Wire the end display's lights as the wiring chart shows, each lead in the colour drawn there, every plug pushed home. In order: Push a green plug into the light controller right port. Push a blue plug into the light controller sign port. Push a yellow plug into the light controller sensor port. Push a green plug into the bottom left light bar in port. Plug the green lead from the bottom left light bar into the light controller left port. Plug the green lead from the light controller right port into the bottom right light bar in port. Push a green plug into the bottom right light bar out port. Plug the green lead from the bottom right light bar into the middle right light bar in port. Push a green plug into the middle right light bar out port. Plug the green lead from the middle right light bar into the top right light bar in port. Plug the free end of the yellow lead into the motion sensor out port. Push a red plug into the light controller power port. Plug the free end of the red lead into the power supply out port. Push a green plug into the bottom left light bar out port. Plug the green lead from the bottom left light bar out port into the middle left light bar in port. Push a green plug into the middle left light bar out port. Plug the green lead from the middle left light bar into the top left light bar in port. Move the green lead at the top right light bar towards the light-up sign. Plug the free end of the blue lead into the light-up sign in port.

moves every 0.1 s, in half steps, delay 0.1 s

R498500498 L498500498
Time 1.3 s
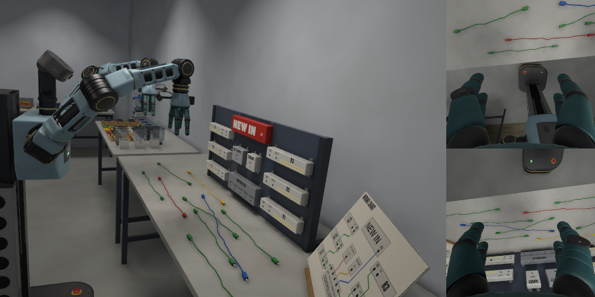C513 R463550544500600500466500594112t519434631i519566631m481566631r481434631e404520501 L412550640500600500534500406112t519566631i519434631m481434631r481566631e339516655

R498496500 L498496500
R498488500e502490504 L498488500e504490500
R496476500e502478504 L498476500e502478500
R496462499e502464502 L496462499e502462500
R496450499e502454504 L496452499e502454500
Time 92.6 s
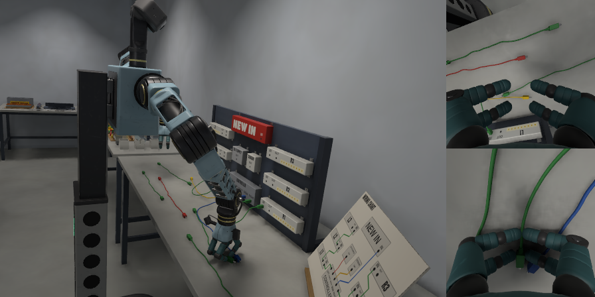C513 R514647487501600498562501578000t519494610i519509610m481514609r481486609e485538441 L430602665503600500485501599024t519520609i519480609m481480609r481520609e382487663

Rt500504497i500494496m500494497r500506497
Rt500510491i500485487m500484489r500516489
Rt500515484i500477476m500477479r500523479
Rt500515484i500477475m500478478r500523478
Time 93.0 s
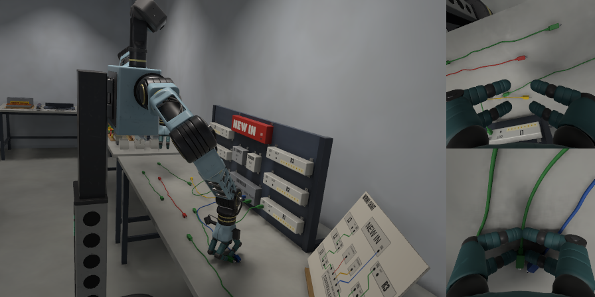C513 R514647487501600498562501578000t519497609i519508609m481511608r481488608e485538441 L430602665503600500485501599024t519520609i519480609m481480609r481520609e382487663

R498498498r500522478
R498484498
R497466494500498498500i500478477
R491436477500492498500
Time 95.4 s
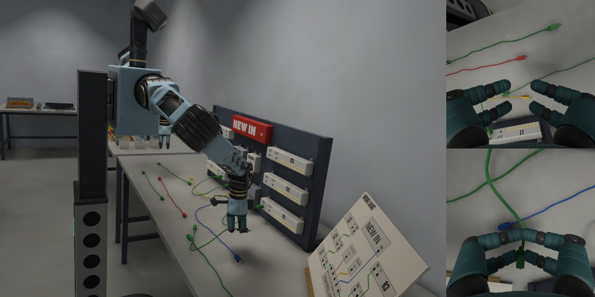C513 R524626500503600500489500599000t519497608i519507609m481511608r481489608e488538443 L430602665503600500485500599024t519520609i519480609m481480609r481520609e382487663

R552478631500464498500
R552480631502466498500
R554488630502468498500
R553508620502472498500
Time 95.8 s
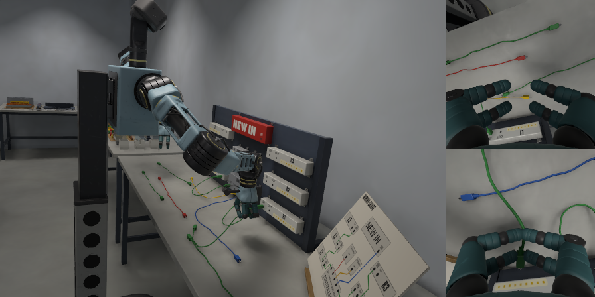C513 R534623522503600501469500595000t519497608i519507609m481511608r481489608e496553459 L430602665503600500485500599024t519520609i519480609m481480609r481520609e382487663

R549528607502476498500
R539542574502484498500
R525544543
R512534515
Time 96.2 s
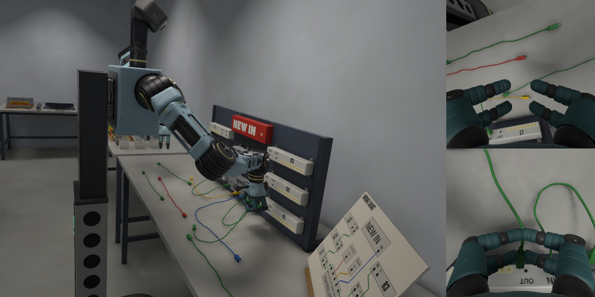C513 R542627539503600501457500590000t519497608i519507609m481511608r481489608e500560475 L430602665503600500485501599024t519520609i519480609m481480609r481520609e382486662

hold
R500506496500500498500
hold
hold
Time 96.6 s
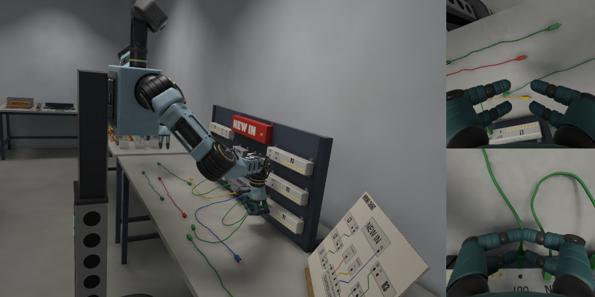C513 R543631540504600502456500590000t519497608i519507609m481511608r481489608e500561476 L430602665503600500485501599024t519520609i519480609m481480609r481520609e382486662

hold
R506498499502496498500
R512496503503492496500
R517496504503492496500
R517496506
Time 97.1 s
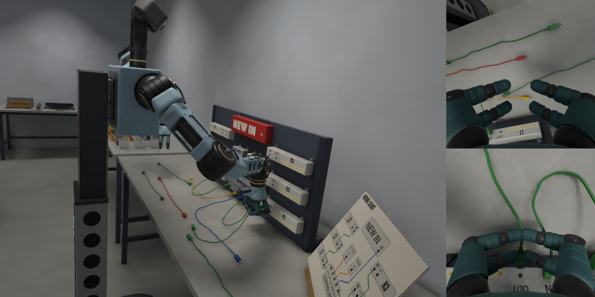C513 R545630541505600503453500588000t519497608i519507609m481511608r481489608e500560476 L430602665503600500485501599024t519520609i519480609m481480609r481520609e382486662

R515498506
R515498506
R513500506
R513500504
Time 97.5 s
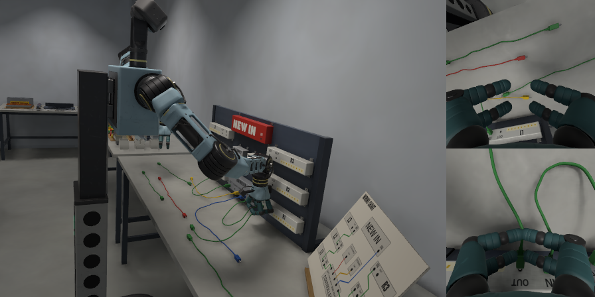C513 R547630542505600503453500588000t519497608i519507609m481511608r481489608e501560478 L430602665503600500485501599024t519520609i519480609m481480609r481520609e382486662

R513500504
R517500506
R519500508
R521500509
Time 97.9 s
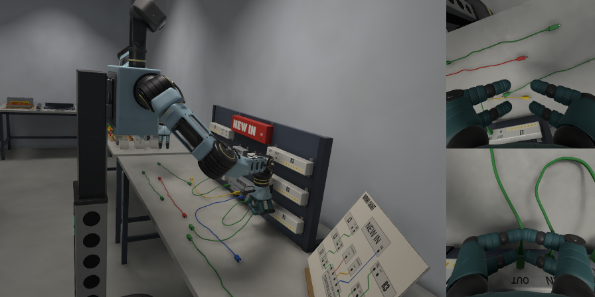C513 R548630542506600503453500588000t519497608i519507609m481511608r481489608e502560480 L430602665503600500485501599024t519520609i519480609m481480609r481520609e382487663

hold
hold
R506498501
R502498500
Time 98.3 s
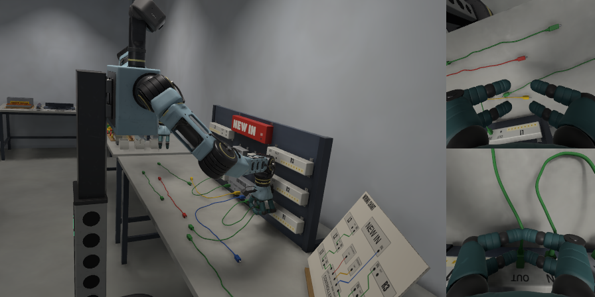C513 R549630543506600503453500588000t519497608i519507609m481511608r481489608e502560481 L430602665503600500485501599024t519520609i519480609m481480609r481520609e382487663

hold
R502500500
hold
hold
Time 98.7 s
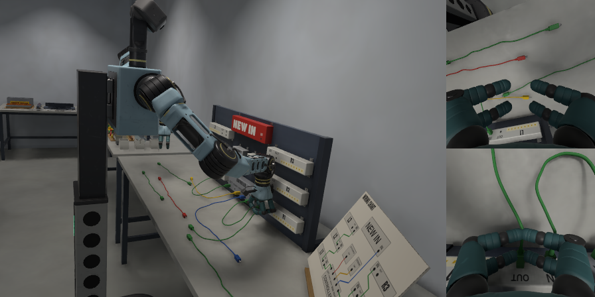C513 R549630543506600503453500588000t519497608i519507609m481511608r481489608e502560480 L430602665503600500485501599024t519520609i519480609m481480609r481520609e382487663

Rt500512488i500481480m500481481r500519481
Rt500501495i500492491m500490491r500510491
Rt500488500i500507499m500504499r500497499
Rt500486501i500513501m500509501r500491501
Rt500484502i500515502m500510501r500491501
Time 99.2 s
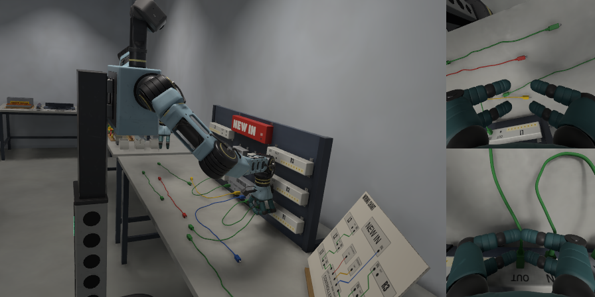C513 R549630543506600503453500588006t519488608i519511607m481514608r481486608e502560480 L430602665503600500485501599024t519520609i519480609m481480609r481520609e382487663

Rm500509502r500491502
Rt500496501i500505501m500506502r500496501
Ri500501500r500499500
R492492497t500501500i500499500r500501500
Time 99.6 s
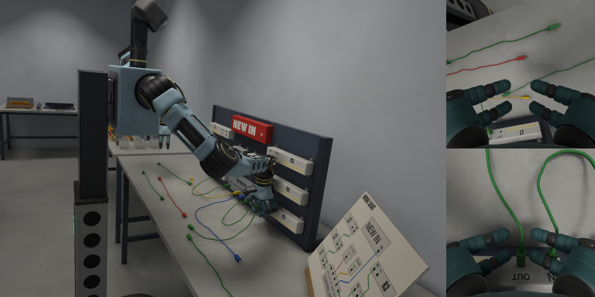C513 R550630543506600504453500588026t519479609i519521609m481520608r481479609e502560480 L430602665503600500485501599024t519520609i519480609m481480609r481520609e382486662

R483478494
R464464484498490500500
R438456473498472500500m500499500
R417462466498454502500
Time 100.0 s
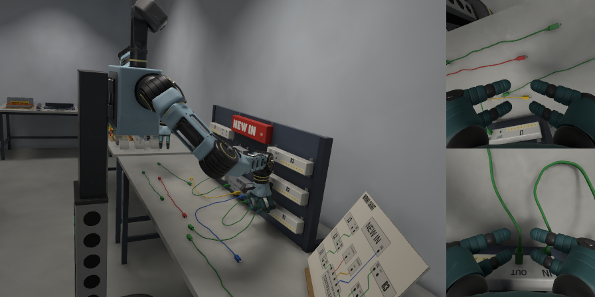C513 R545625541506600503448500586024t519480609i519520609m481522610r481480609e501559475 L430602665503600500485501599024t519520609i519480609m481480609r481520609e382486662

R405480463500440502500
R405500465499432504500
R412514469498428502500
R416520472498428502500
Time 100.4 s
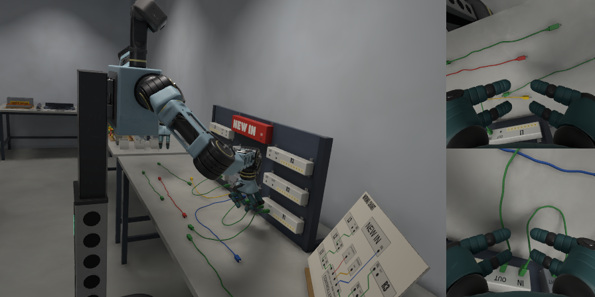C513 R530624536504600504421501561024t519480609i519520609m481521610r481480609e498555464 L430602665503600500485501599024t519520609i519480609m481480609r481520609e382487662

R420524474498426502500
R423522477498426502500
R423522479498426502500
R421516481498428502500
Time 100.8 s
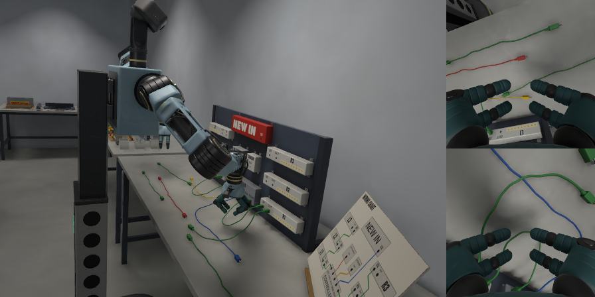C513 R517628532502600504403501523024t519480609i519520609m481521610r481480609e495553459 L430602665503600500485501599024t519520609i519480609m481480609r481520609e382487663

R419512482498428502500
R417506482498428502500
R415502482498428502500
R409504481498430500500
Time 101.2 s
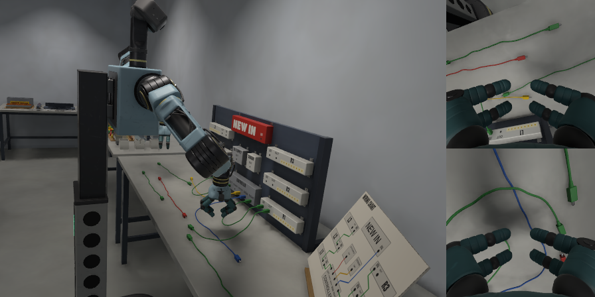C513 R503629529499600503402500481024t519480609i519520609m481521610r481480609e494551455 L430602665503600500485501599024t519520609i519480609m481480609r481520609e382487663

R405512479498434500500
R413522480498448500500
R434530484500468500500
R458530489500484502500
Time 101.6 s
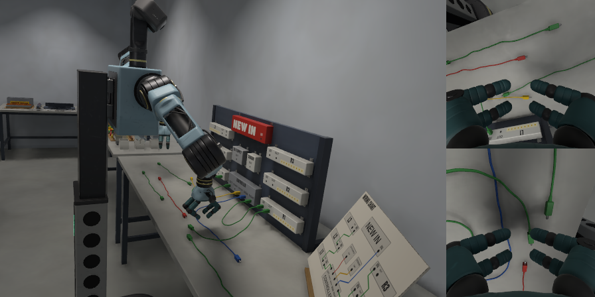C513 R489632527499600502413500450024t519480609i519520609m481521610r481480609e491552453 L430602665503600500485501599024t519520609i519480609m481480609r481520609e382487663

hold
hold
R498502498
hold
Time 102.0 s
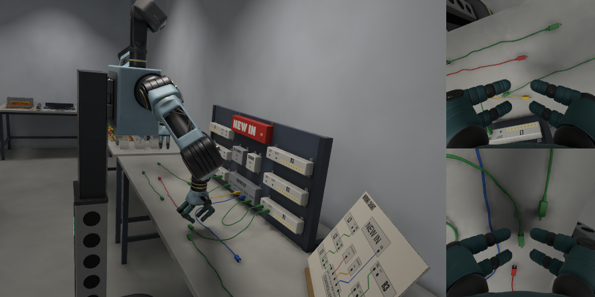C513 R486635526498600502415499448024t519480609i519520609m481521610r481480609e490553453 L430602665503600500485501599024t519520609i519480609m481480609r481520609e382487663

hold
R498516498500498498500
R498532498500494498500
R498546500502490498500
R498548500502490498500
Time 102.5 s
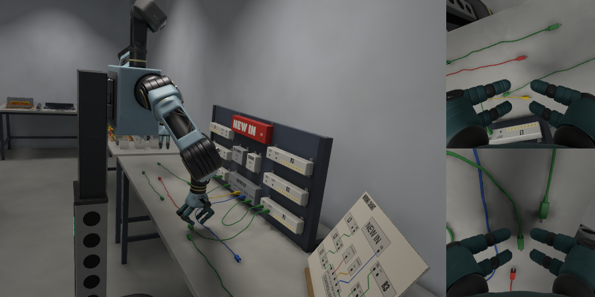C513 R486639526499600502416500446024t519480609i519520609m481521610r481480609e490555455 L430602665503600500485501599024t519520609i519480609m481480609r481520609e382487663

R498544500
R498536498
R500526498
R500518498
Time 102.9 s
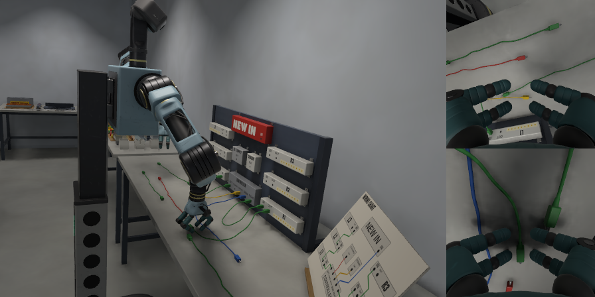C513 R486646526499600502418500443024t519480609i519520609m481521610r481480609e489557456 L430602665503600500485501599024t519520609i519480609m481480609r481520609e382487663

R500510498
hold
R498502498
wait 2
Rt500505500i500495500m500495499r500505500
hold
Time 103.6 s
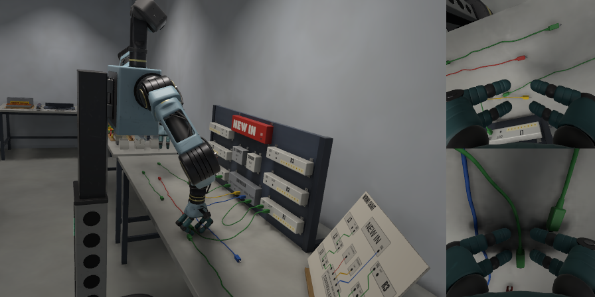C513 R486647526499600502418501443024t519480609i519520609m481521609r481480609e489558457 L430602665503600500485501599024t519520609i519480609m481480609r481520609e382487663

Rm500495500r500505500
Rt500505500i500496500m500495500r500505500
Ri500496500m500495500r500505500
Rt500504501i500496501m500495500r500505500
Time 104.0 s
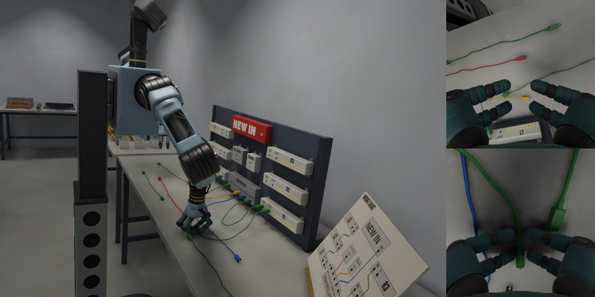C513 R486647526499600502418501443010t519487608i519514608m481514609r481486609e489558457 L430602665503600500485501599024t519520609i519480609m481480609r481520609e382487663

Rt500504501i500496501m500497500r500503500
Rt500504501i500496501m500501500r500499500
Rt500505500i500495500
Rt500505500i500495500
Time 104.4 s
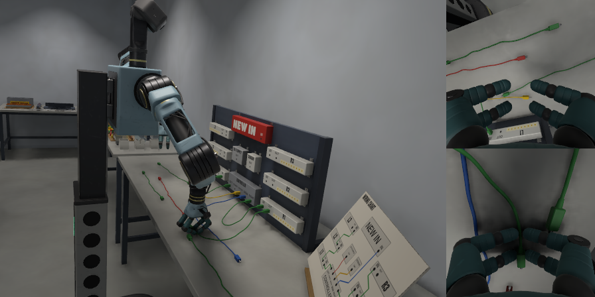C513 R486647526499600502418501443003t519491609i519510609m481514610r481487610e489558457 L430602665503600500485501599024t519520609i519480609m481480609r481520609e382487663

Rt500505500i500495500
Rt500505500i500495500
Rt500503497i500495496m500494496r500506496
Rt500509491i500485487m500484488r500516488
